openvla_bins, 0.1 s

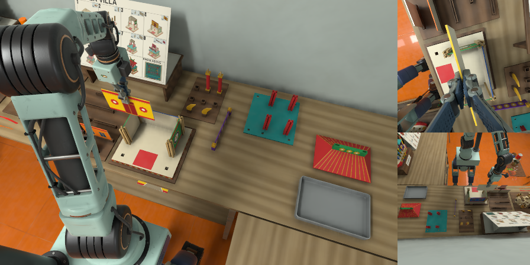R -246 -118 897, 3 52 85, 32 -81 49, 2. Base. Camera 1745, -3 -53 -85

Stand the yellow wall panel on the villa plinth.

138 141 122 128 128 128 0 128 128 128
